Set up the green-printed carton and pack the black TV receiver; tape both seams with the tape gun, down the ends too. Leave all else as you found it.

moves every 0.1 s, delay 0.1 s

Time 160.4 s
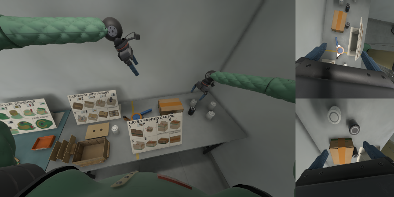C548 R609670414471595489535500406110e663567308 L480579380542590505511500401110e340524328

done
